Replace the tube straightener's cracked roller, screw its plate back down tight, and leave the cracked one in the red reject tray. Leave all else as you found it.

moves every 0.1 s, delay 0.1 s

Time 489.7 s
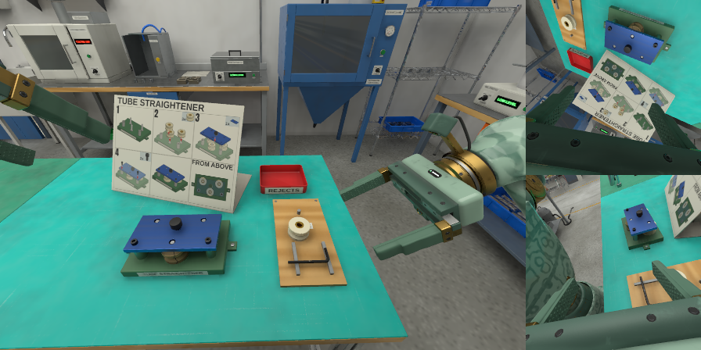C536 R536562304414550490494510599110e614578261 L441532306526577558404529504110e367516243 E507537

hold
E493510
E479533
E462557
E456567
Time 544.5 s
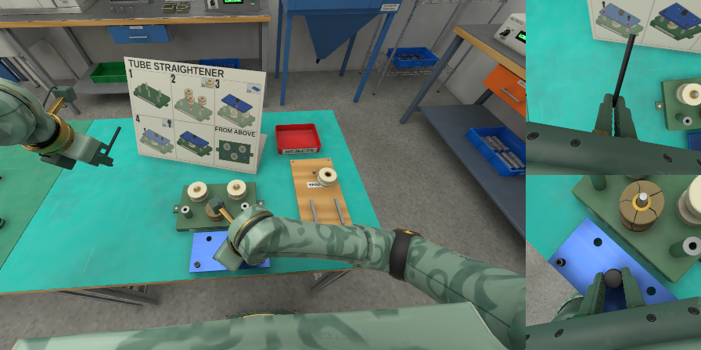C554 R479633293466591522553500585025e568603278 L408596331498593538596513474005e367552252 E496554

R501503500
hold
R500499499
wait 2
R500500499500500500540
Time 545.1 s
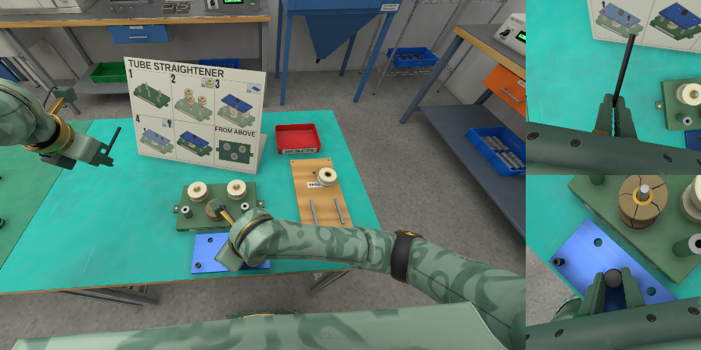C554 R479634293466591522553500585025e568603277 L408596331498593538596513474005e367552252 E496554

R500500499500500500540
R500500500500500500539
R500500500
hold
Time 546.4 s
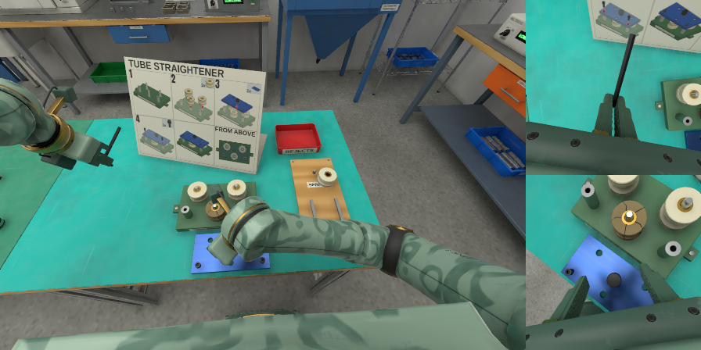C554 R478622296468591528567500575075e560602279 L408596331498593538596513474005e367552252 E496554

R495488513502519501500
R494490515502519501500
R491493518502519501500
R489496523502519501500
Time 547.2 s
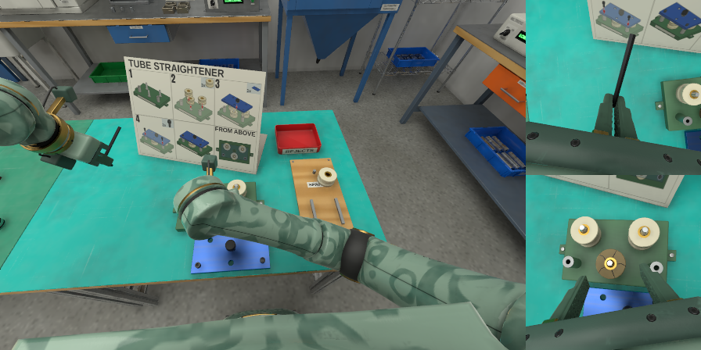C554 R470617313487588545596500527075e541600278 L408596331498593538596513474005e367552252 E496554

R496499509502506501500
hold
hold
R500499500
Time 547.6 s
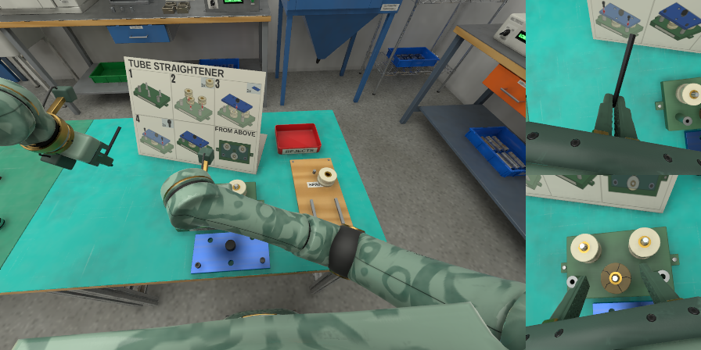C554 R469617316490587548598500520075e539599279 L408596331498593538596513474005e367552252 E496554

hold
R500503500
R500508499
R500515499
R500521499
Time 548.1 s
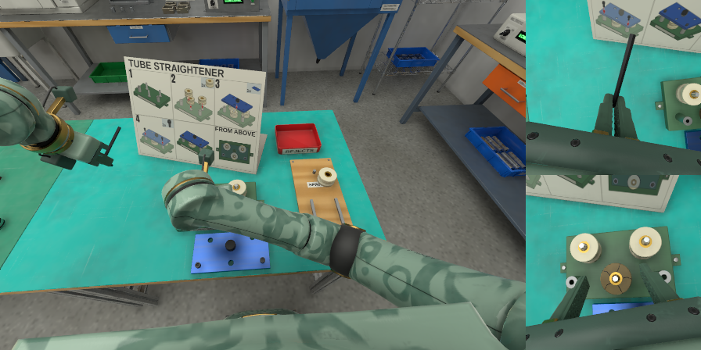C554 R469619316490587548598500520075e541599279 L408596331498593538596513474005e367552252 E496554

R500523500
R500520500
R500515499
R500509499
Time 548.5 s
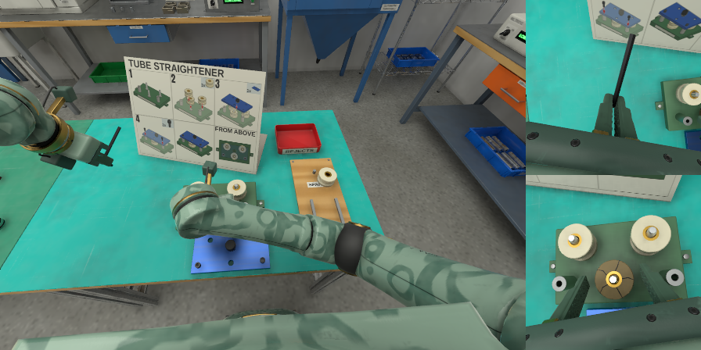C554 R469628316490587548598500520075e543599280 L408596331498593538596513474005e367552252 E496554

R500505500
hold
hold
R501499499
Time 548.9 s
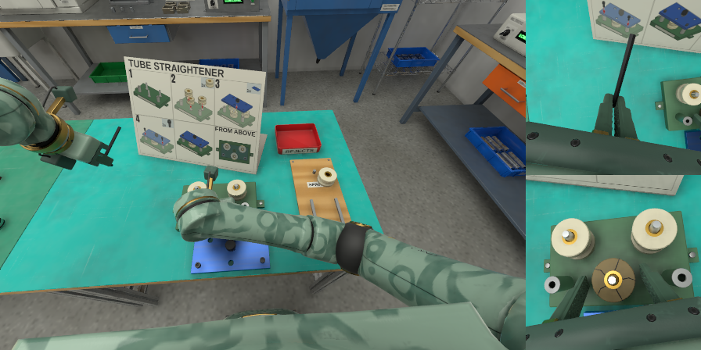C554 R468631316490587548598500520075e544599280 L408596331498593538596513474005e367552252 E496554

hold
hold
R500500500500500500460
R500500500500500500460
R500499499500500500460
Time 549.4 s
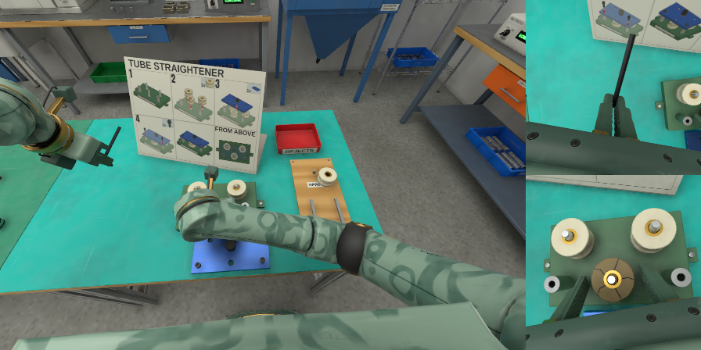C554 R469631316490587548598500520061e544599280 L408596331498593538596513474005e367552252 E496554

R500499499500500500460
R500499499500500500490
R500499499500500500490
R500497500500500500490
R500492500
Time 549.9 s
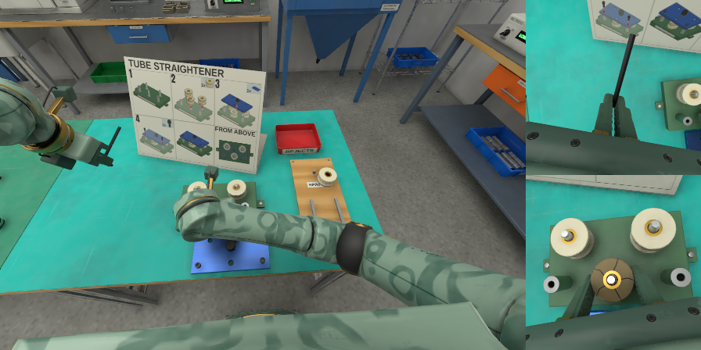C554 R469630316490587548598500520053e544599280 L408596331498593538596513474005e367552252 E496554

R500484500
R500476499
R500470500
R501469501
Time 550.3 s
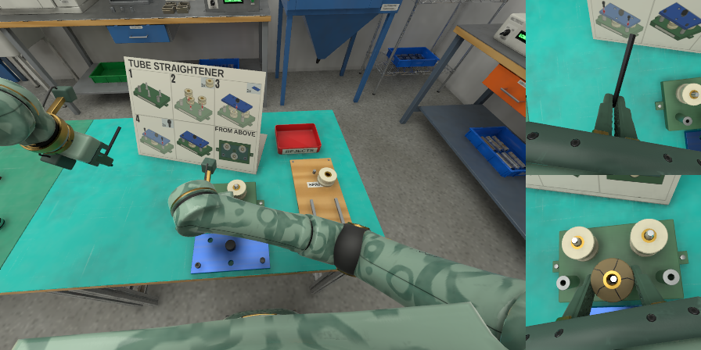C554 R469621316490587548598500520053e541599279 L408596331498593538596513474005e367552252 E496554

R507473506
R516480513
R526489521
R533497528
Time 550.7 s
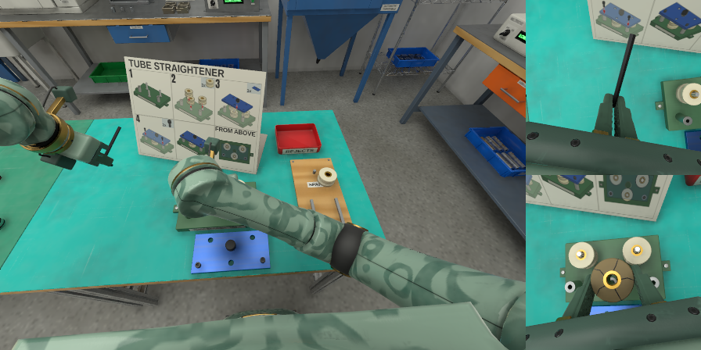C554 R475612321490587548598500520053e543599281 L408596331498593538596513474005e367552252 E496554

R537501532
R539502533500501500500
R539501533
R539501533
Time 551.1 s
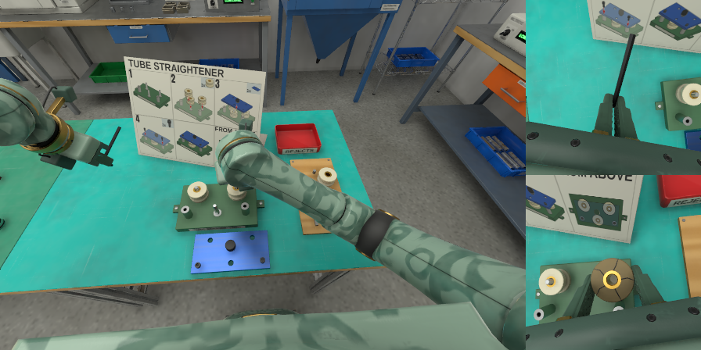C554 R492613336490587548598500519053e558596287 L408596331498593538596513474005e367552252 E496554

R538501532e531492507
R539501532e529492505
R538501533
R538502534500501500500
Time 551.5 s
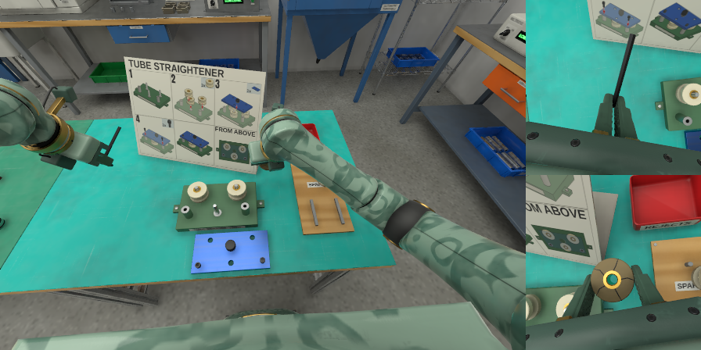C554 R508614350491587548598500519053e572592290 L408596331498593538596513474005e367552252 E496554

R535504535
R530505537
R525507540
R522509542
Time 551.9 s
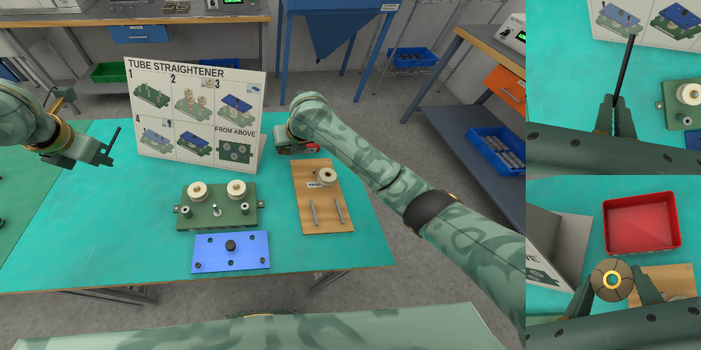C554 R522617367491588547598500518053e578587293 L408596331498593538596513474005e367552252 E496554

R519510542
R518510540
R514508533
R510505523
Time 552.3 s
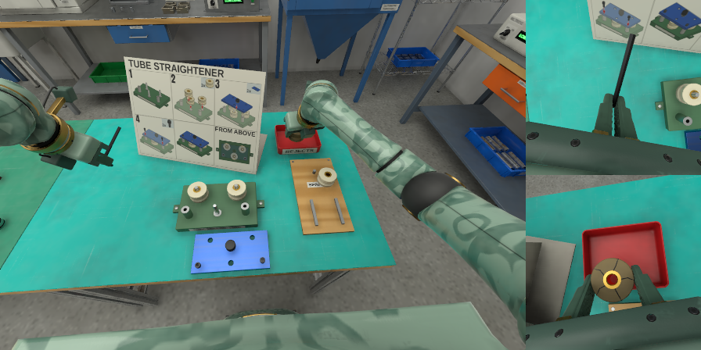C554 R530621384491588547598501518053e576581298 L408596331498593538596513474005e367552252 E496554

R505502513
R502500504
hold
hold
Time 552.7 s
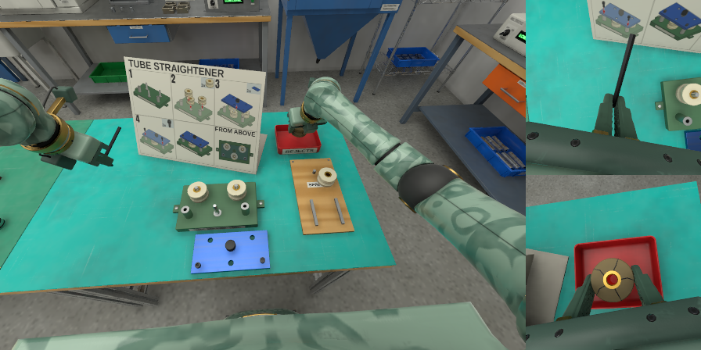C554 R531622388491587548598500518053e575580300 L408596331498593538596513474005e367552252 E496554

R499500499
R499503499
R500509499
R500516499
R500522500
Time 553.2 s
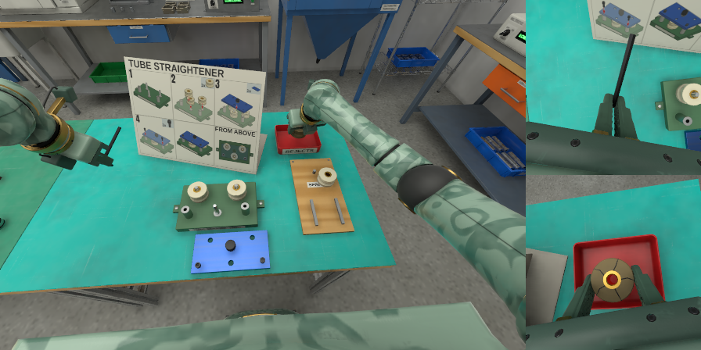C554 R531625387491587548598500518053e574581299 L408596331498593538596513474005e367552252 E496554

R500523500
R500519499
R500514499
R500509499
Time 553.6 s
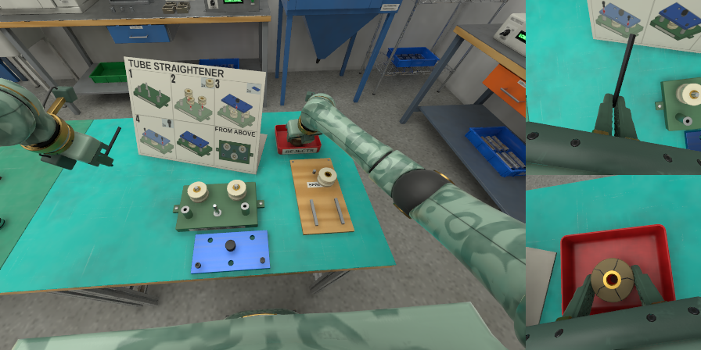C554 R531634388491587548598500518053e572583298 L408596331498593538596513474005e367552252 E496554

R500505499
hold
hold
R500504499499500499514 L500500500
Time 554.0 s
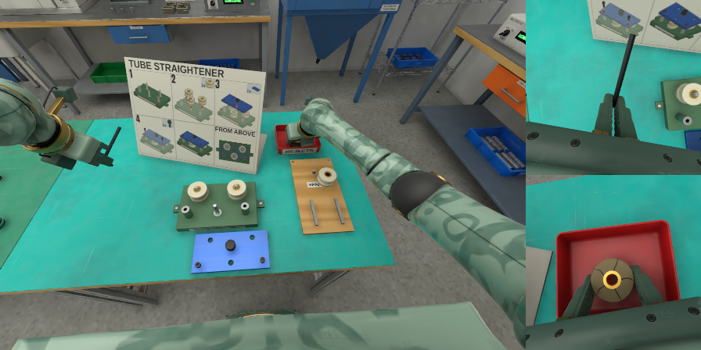C554 R531635388491587548598500518053e572583298 L408596331498593538596513474005e367552252 E496554

hold
R500501500
hold
R501499500
R501493500
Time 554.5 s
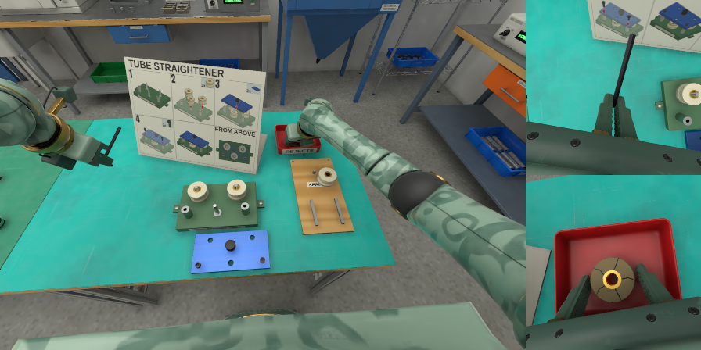C554 R531636388491587548598500518067e571583298 L408596331498593538596513474005e367552252 E496554

R500485499
R500474498
R502467494
R503471482e517504493
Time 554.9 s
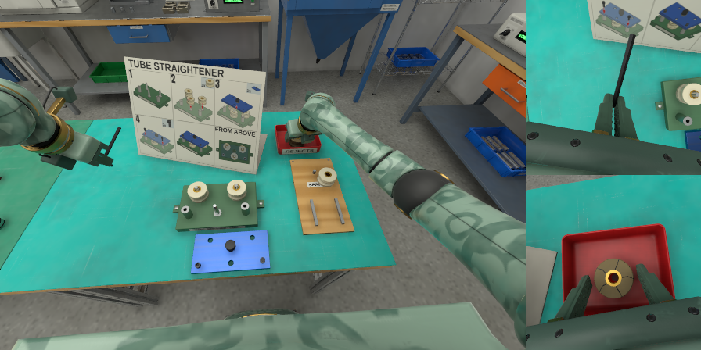C554 R531628387491587548598500518067e575581298 L408596331498593538596513474005e367552252 E496554

R506480469e523512485
R509489458
R511495451
R514499450499499500500
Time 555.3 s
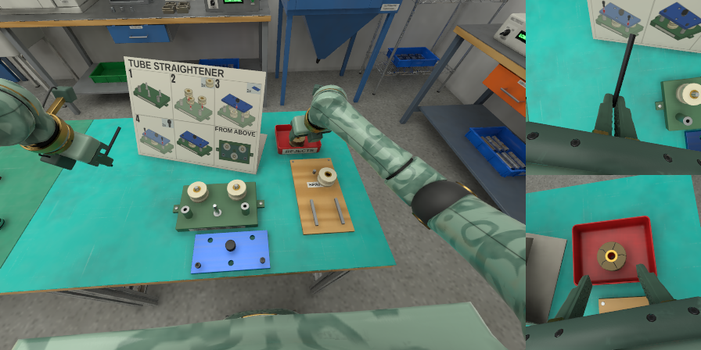C554 R534620372491587548598500518067e587587290 L408596331498593538596513474005e367552252 E496554

R519500452
R526501457
R530501463
R525502473499499500500
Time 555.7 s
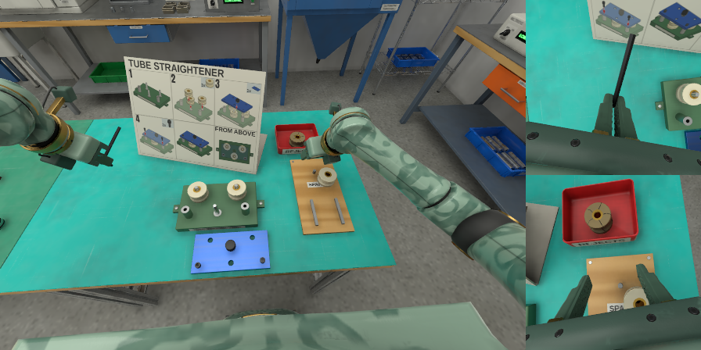C554 R543620353491587548598500519067e602588278 L408596331498593538596513474005e367552252 E496554

R516502482e518498482
R508501491
hold
hold
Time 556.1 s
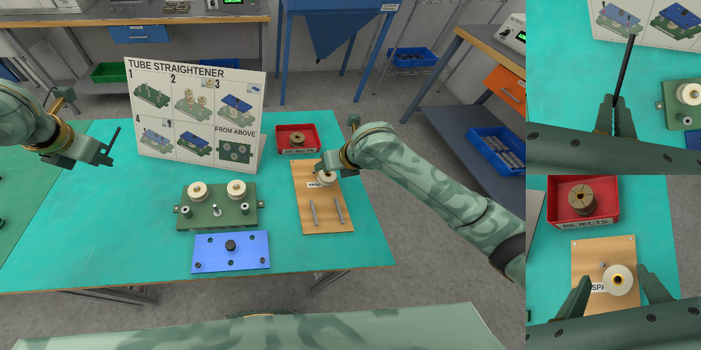C554 R549621347490587548598500520067e607588273 L408596331498593538596513474005e367552252 E496554

hold
R500505499500500500508
R501511499
R501518498
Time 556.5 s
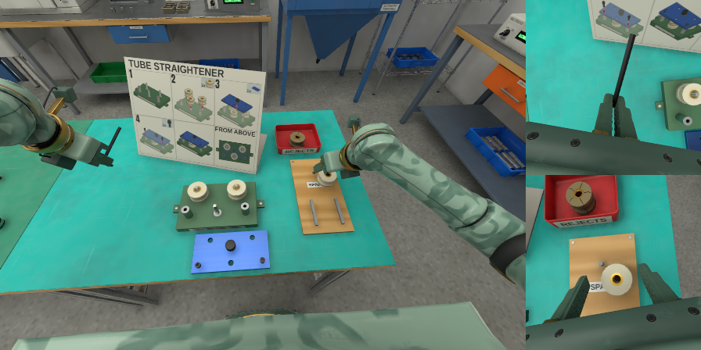C554 R549623347491588547598500520075e607588272 L408596331498593538596513474005e367552252 E496554

R501523498
R501523498
R501519498
R500512499
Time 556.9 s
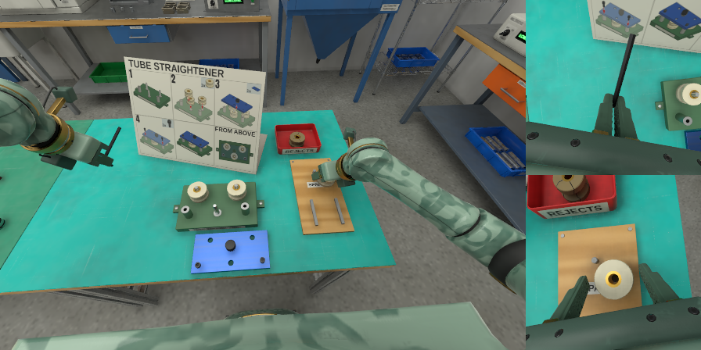C554 R550633346491588547598500520075e607591269 L408596331498593538596513474005e367552252 E496554

R500506499
R500503499
hold
hold
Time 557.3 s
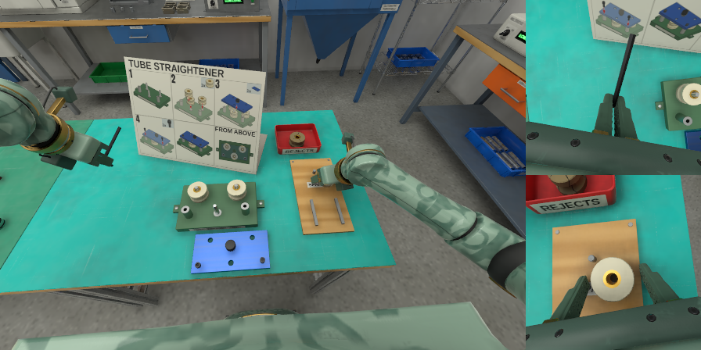C554 R550635346491588547598500520075e606591269 L408596331498593538596513474005e367552252 E496554

hold
R500499500500500500460
R500499500500500500460
R500500500500500500460
R500500500500500500490
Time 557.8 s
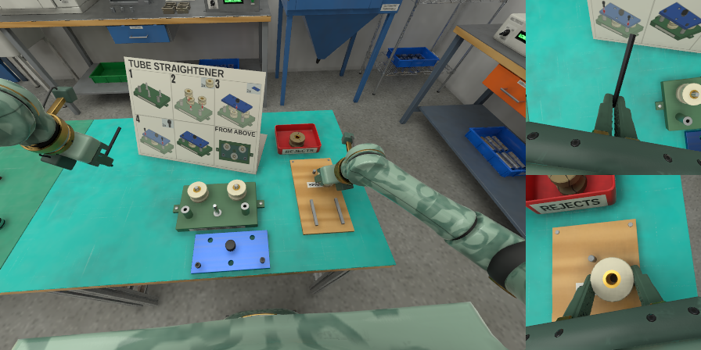C554 R550635346491588547598500520052e606591269 L408596331498593538596513474005e367552252 E496554

R500496500500500500490
R500490500500500500490
R500480500
R500470499
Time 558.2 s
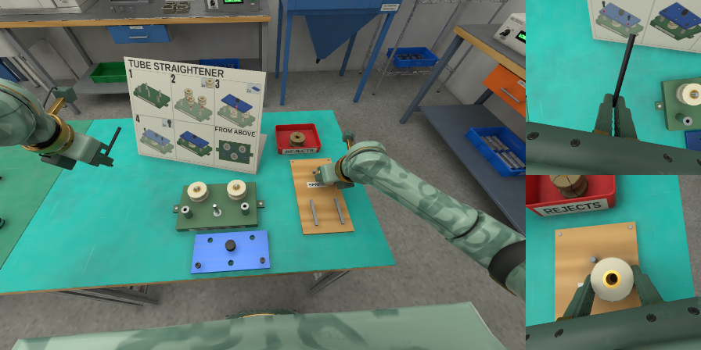C554 R550630346491588547598500520052e607590270 L408596331498593538596513474005e367552252 E496554

R494467497e499495509
R483472494
R470479490
R458487485
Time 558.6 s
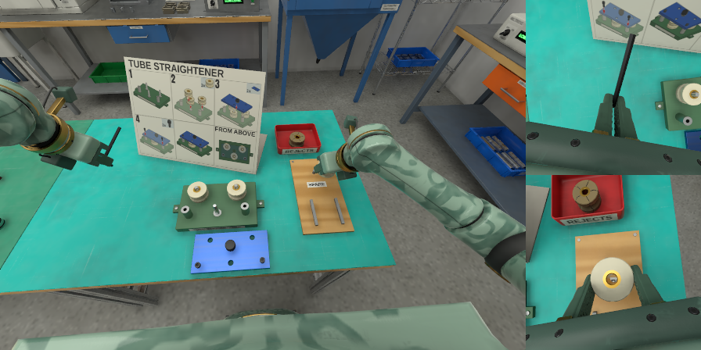C554 R543619343490588547598500520052e604589275 L408596331498593538596513474005e367552252 E496554

R451493481
R449495481e460516512
R449495481e457516510
R449494481e455513509
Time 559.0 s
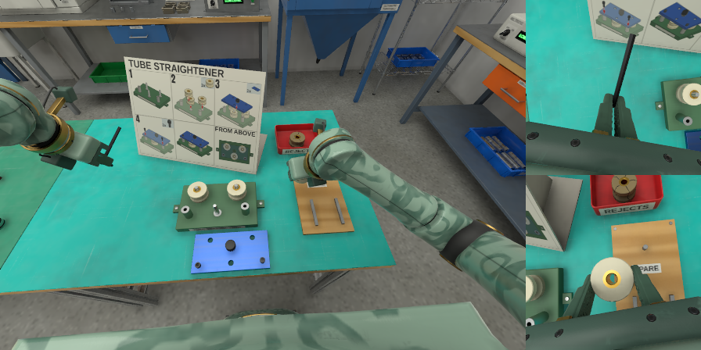C554 R521617335491588547598500520052e587595280 L408596331498593538596513474005e367552252 E496554

R448495480e453511507
R448495480501500501500e452509505
R450496481e453507502
R453498482
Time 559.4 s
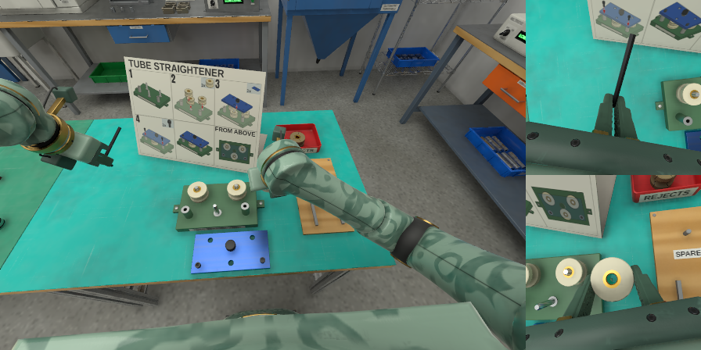C554 R499615327490587548598500520052e566599283 L408596331498593537596513474005e367552252 E496554

R454500482
R457502483
R459503484
R461504485
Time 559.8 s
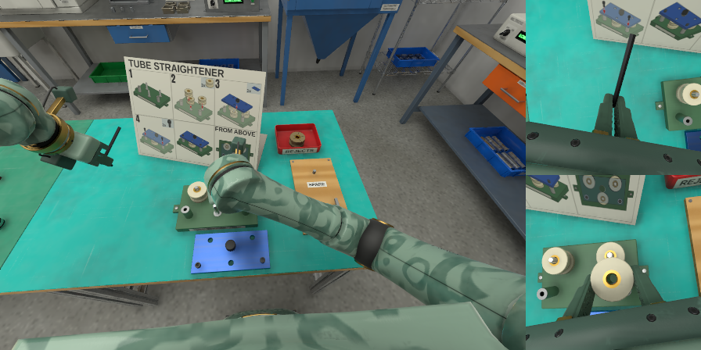C554 R480616320491587548598500520052e549599282 L408596331498593538596513474005e367552252 E496554

R467504487
R476503490
R487502494
hold
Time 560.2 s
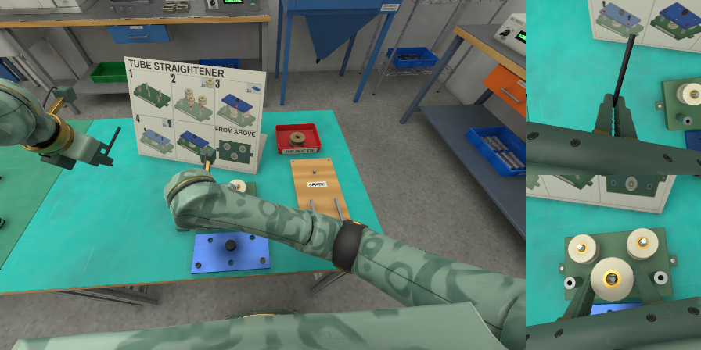C554 R469617316491587548598500520052e540598281 L408596331498593538596513474005e367552252 E496554

R500499499
hold
hold
R500506499
R501513499
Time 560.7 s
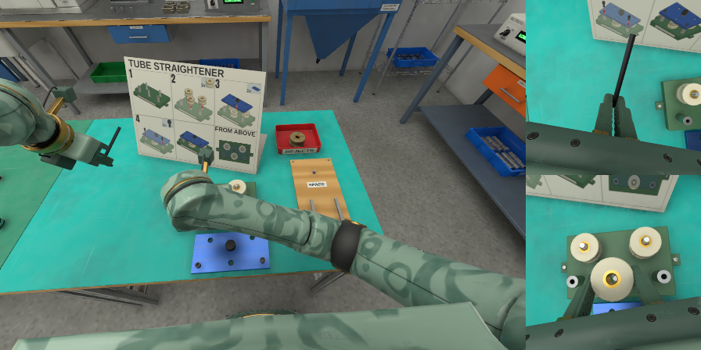C554 R468618316490587548598500520052e540598281 L408596331498593538596513474005e367552252 E496554

R501519500
R501522500
R501521499
R501516499
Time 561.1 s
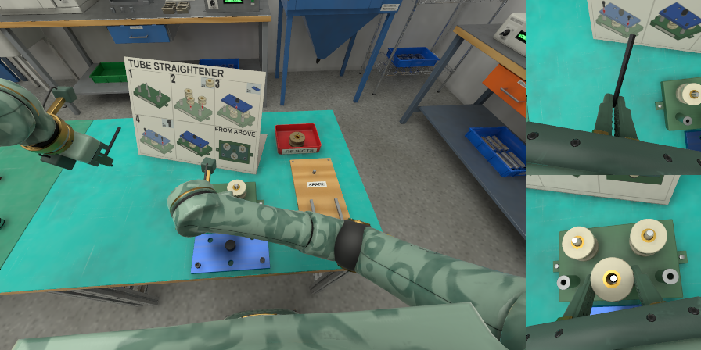C554 R469627316491587548598500520052e544598282 L408596331498593538596513474005e367552252 E496554

R500510499
R500506499
R500503499
hold
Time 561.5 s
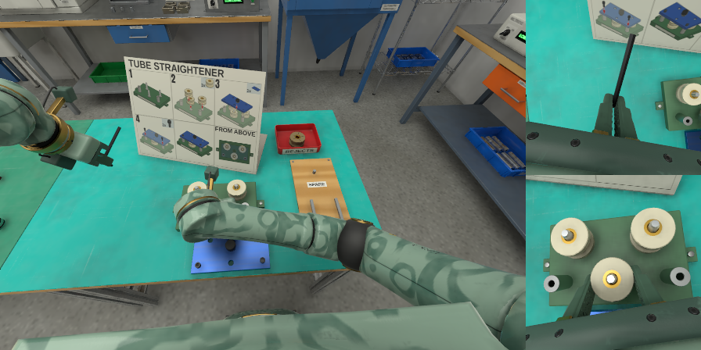C554 R469631316490587548598500520052e544598282 L408596331498593538596513474005e367552252 E496554

hold
R501501499500500500523
hold
hold
R500499500
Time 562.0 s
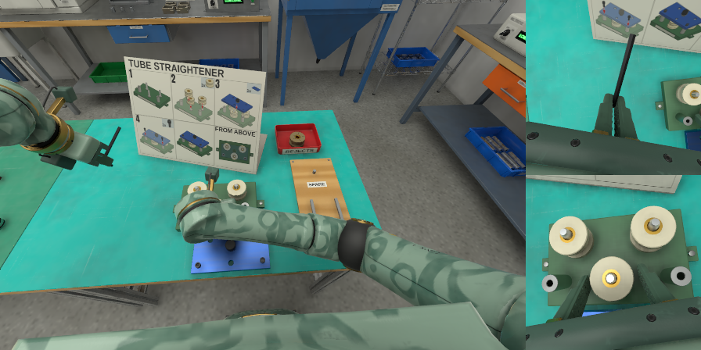C554 R469631316490587548598500520075e545598282 L408596331498593538596513474005e367552252 E496554

R500495500
R500489500
R500481500
R500471499500499500500
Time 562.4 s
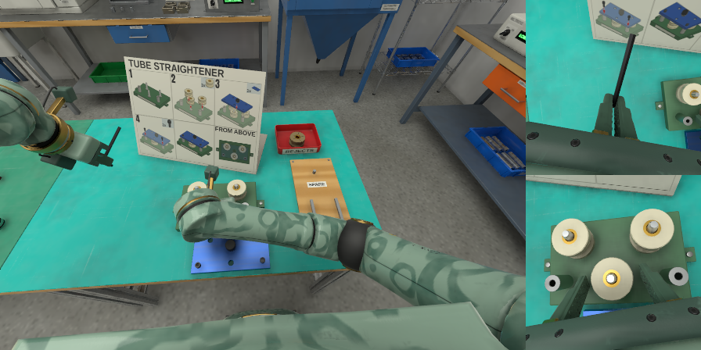C554 R469628316490587548598500520075e544598282 L408596331498593538596513474005e367552252 E496554

R502469496499496500500
R503477492499493499500
R505487489499489499500
R507495485499484499500
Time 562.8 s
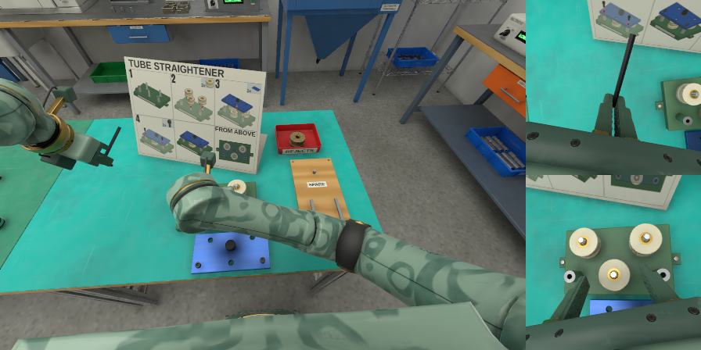C554 R470617313487588546596500528075e544599281 L408596331498593538596513474005e367552252 E496554

R508500483499482498500
R508502483498482498500
R508502482498482499500
R509502482498482499500
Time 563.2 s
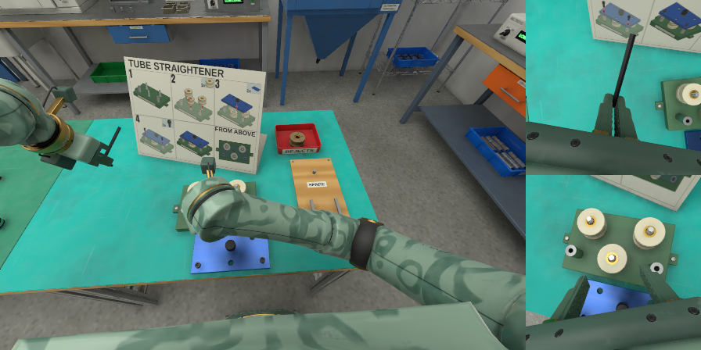C554 R473617306477589539585499552075e552599283 L408596331498593538596513474005e367552252 E496554

R509503482498482499500
R508504483498482498500e517501500
R508506482498483498500
R508508483498484499500
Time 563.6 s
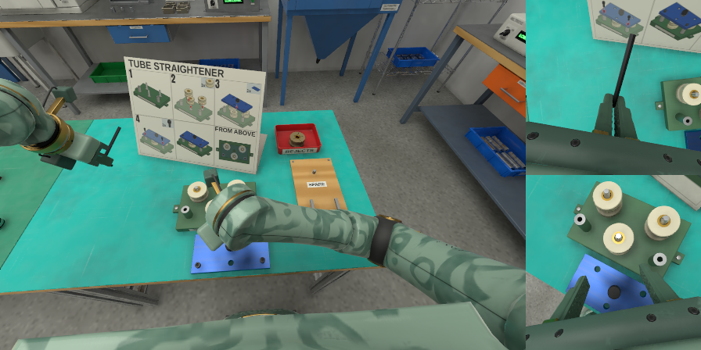C554 R476618299469590530568499573075e560599283 L408596331498593538596513474005e367552252 E496554

R507507485498485499500
R505505490498490499500
R503503494499494500500
hold
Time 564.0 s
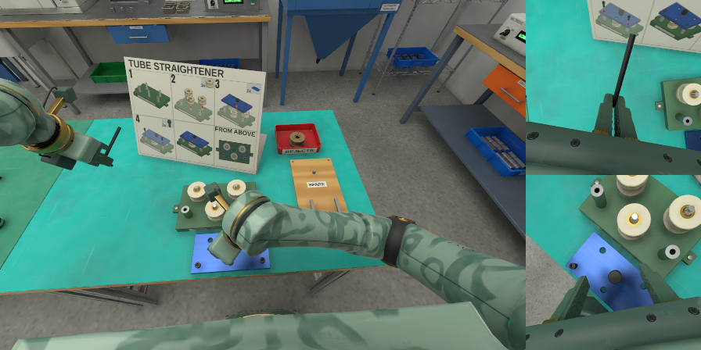C554 R479621293466591522553500585075e565599283 L408596331498593538596513474005e367552252 E496554

hold
hold
R500508499500500500470
R500517499
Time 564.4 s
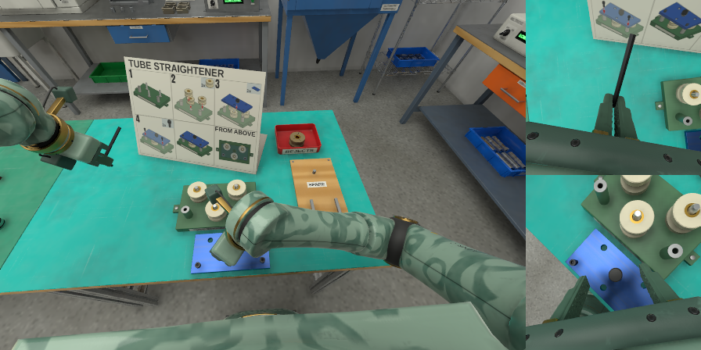C554 R479622293465591521552500585075e566599283 L408596331498593538596513474005e367552252 E496554

R500524498
R500525499e506507489
R500520499e504506491
R500511499e502503495
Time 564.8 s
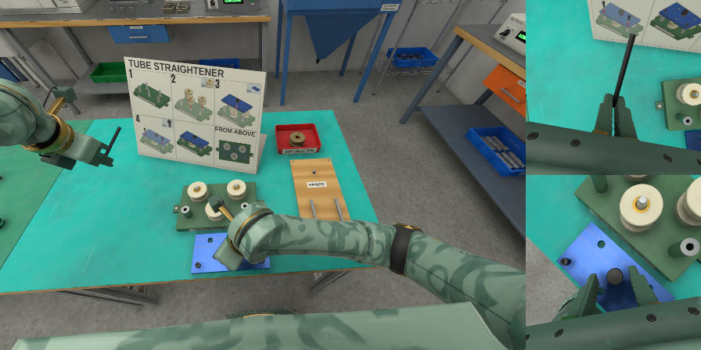C554 R479632292465591521552500585045e568602279 L408596331498593538596513474005e367552252 E496554

R500504499
hold
hold
hold
R500500500500500500460
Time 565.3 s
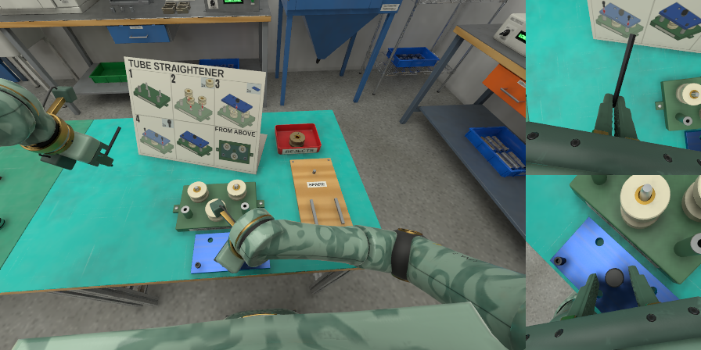C554 R479634292465591521552500585045e568602278 L408596331498593538596513474005e367552252 E496554

R500500500500500500460
R500499500500499500460
R500499499500499500490
R500496499500500500490
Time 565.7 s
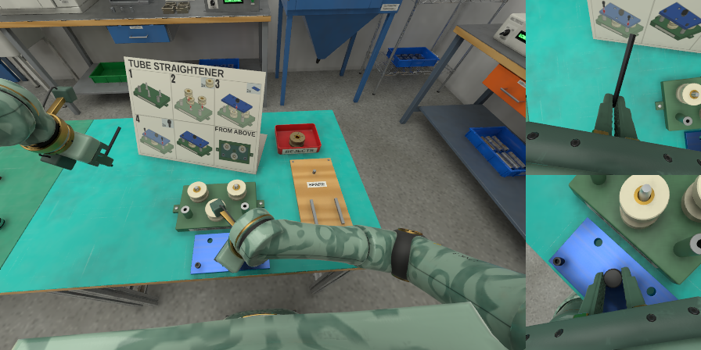C554 R479634292465591521552500586025e568602278 L408596331498593538596513474005e367552252 E496554

R500491499500500500490
R500482500
R500473500
R500465500
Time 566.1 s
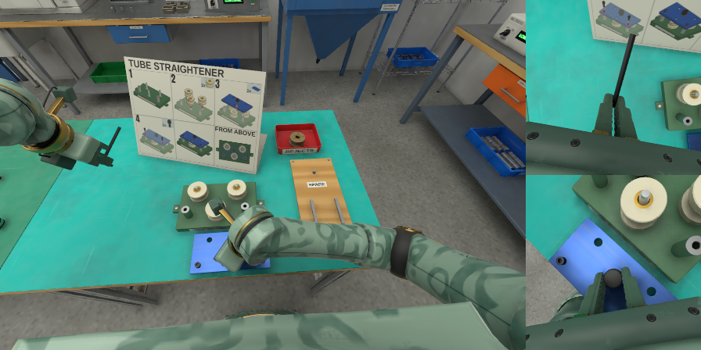C554 R479629292465591521552500586025e567601280 L408596331498593538596513474005e367552252 E496554

R500461500e488491513
R499463503
R497468506
R495476514
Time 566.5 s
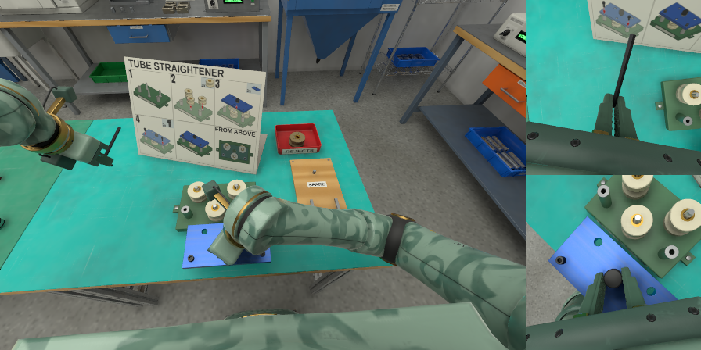C554 R479614293465591521551500586025e562596287 L408596331498593538596513474005e367552252 E496554

R491486524
R489495532e490495506
R487499536
R487500537
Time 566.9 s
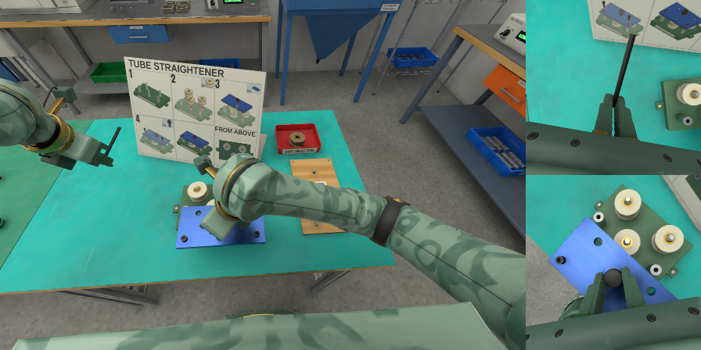C554 R475610304465592520551500586025e558592291 L408596331498593537596513474005e367552252 E496554

R487500538501501500500
R488501535
R490502529
R493502521e492498500
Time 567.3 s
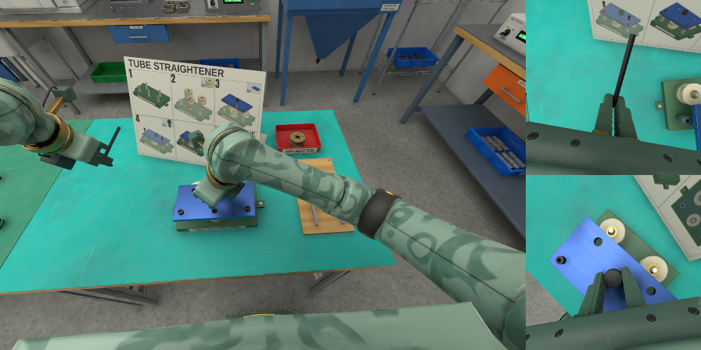C554 R469611320466592521552500586025e553589294 L408596331498593538596513474005e367552252 E496554

R496502512
R499501504
hold
hold
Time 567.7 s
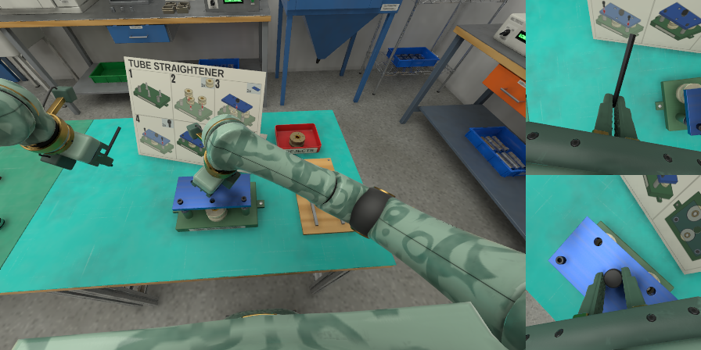C554 R468613325466591521552500585025e551589293 L408596331498593538596513474005e367552252 E496554

hold
R500503499
R501508499
R501511499
